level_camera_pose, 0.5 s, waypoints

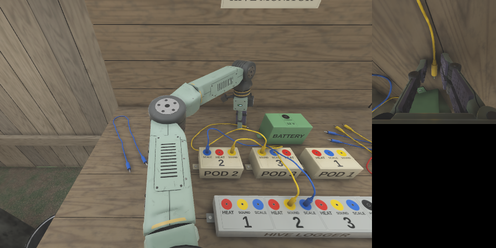R 250 479 575, 16 99 -6, 38 0 93, 26. Base. Head 0 40. Camera 501, 0 64 77, 100 0 0
R562620394516599494538500593026 B500500500 E500500

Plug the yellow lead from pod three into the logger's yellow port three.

R562620394516599493538500593000
